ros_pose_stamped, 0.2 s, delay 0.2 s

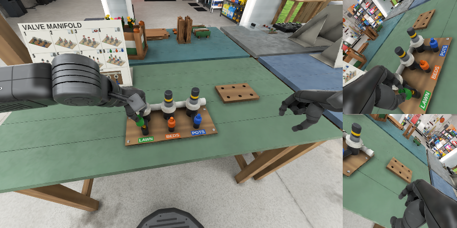R 363 -403 123, 0 0 -100, 100 -1 0, 29, tips 14 16 124, 15 77 126, 7 43 74, -10 40 66, -22 39 60. L 430 65 107, -1 1 -100, -87 49 1, 0, tips 15 -39 124, 16 -60 125, 7 -45 63, -10 -42 56, -22 -42 51. Base. Head -6 41. Camera 138 -11 442, 66 -7 -75, -10 -100 1
right_pose: {position: {x: 0.3631, y: -0.4029, z: 0.1227}, orientation: {x: -0.709, y: -0.705, z: 0.000, w: 0.002}}
right_gripper: {position: 0.0289}
right_thumb: {thumb_x: 0.0143, thumb_y: 0.0162, thumb_z: 0.1239}
right_index: {index_x: 0.0151, index_y: 0.0768, index_z: 0.1256}
right_middle: {middle_x: 0.0066, middle_y: 0.0433, middle_z: 0.0740}
right_ring: {ring_x: -0.0099, ring_y: 0.0399, ring_z: 0.0663}
right_little: {little_x: -0.0216, little_y: 0.0387, little_z: 0.0598}
left_pose: {position: {x: 0.4302, y: 0.0654, z: 0.1069}, orientation: {x: 0.506, y: -0.862, z: -0.005, w: 0.001}}
left_gripper: {position: 0.0000}
left_thumb: {thumb_x: 0.0152, thumb_y: -0.0386, thumb_z: 0.1239}
left_index: {index_x: 0.0163, index_y: -0.0602, index_z: 0.1249}
left_middle: {middle_x: 0.0066, middle_y: -0.0453, middle_z: 0.0628}
left_ring: {ring_x: -0.0103, ring_y: -0.0422, ring_z: 0.0561}
left_little: {little_x: -0.0221, little_y: -0.0418, little_z: 0.0508}
base: {forward: 0.0000, left: 0.0000, turn_left: 0.000}
head: {pan: -0.100, tilt: 0.720}

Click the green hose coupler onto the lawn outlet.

right_pose: {position: {x: 0.3630, y: -0.4022, z: 0.1228}, orientation: {x: -0.709, y: -0.705, z: 0.000, w: 0.002}}
right_gripper: {position: 0.0286}
right_thumb: {thumb_x: 0.0144, thumb_y: 0.0162, thumb_z: 0.1240}
right_index: {index_x: 0.0154, index_y: 0.0766, index_z: 0.1253}
right_middle: {middle_x: 0.0066, middle_y: 0.0437, middle_z: 0.0735}
right_ring: {ring_x: -0.0099, ring_y: 0.0400, ring_z: 0.0660}
right_little: {little_x: -0.0213, little_y: 0.0386, little_z: 0.0598}
left_pose: {position: {x: 0.4349, y: 0.0531, z: 0.0973}, orientation: {x: 0.506, y: -0.863, z: 0.000, w: 0.000}}
left_thumb: {thumb_x: 0.0161, thumb_y: -0.0493, thumb_z: 0.1203}
left_index: {index_x: 0.0177, index_y: -0.0498, index_z: 0.1216}
left_middle: {middle_x: 0.0066, middle_y: -0.0453, middle_z: 0.0627}
left_ring: {ring_x: -0.0105, ring_y: -0.0424, ring_z: 0.0560}
left_little: {little_x: -0.0214, little_y: -0.0419, little_z: 0.0514}
base: {forward: 0.0001, left: 0.0000, turn_left: 0.000}
